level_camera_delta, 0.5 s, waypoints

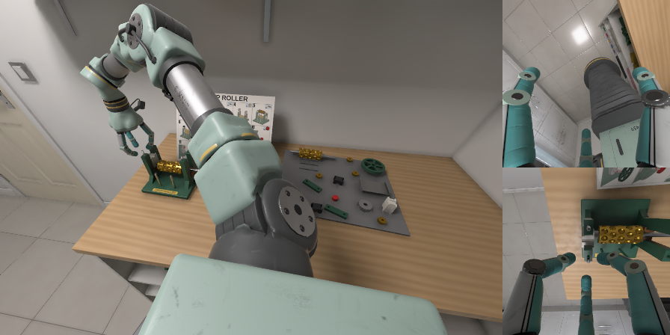R -391 408 554, 0 100 4, 75 3 -66, 38, tips 0 -27 147, 23 14 147, -23 14 147. L -422 149 -23, 0 100 0, 18 0 98, 142, tips 0 82 147, 71 -41 147, -71 -41 147. Base. Head -80 42. Camera 582, 0 67 74, 100 0 0

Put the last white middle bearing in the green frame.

R500488501500500500501t500500500i500500499m499500500 L500500501 B500500500 E500500
